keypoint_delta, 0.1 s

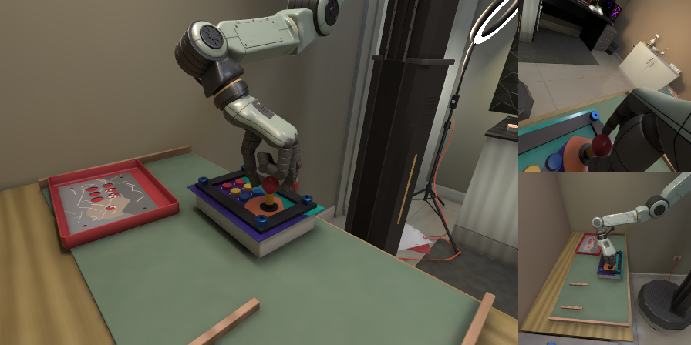R 28 243 501, 0 100 0, 96 0 -29, 24, tips 19 27 149, 20 86 150, 8 52 89, -13 49 79. Base. Camera 1166, 1 41 91, 100 -3 0

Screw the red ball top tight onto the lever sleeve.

R500499500505501500496501502t500500500i499500500m500500500r500500500 B500500500
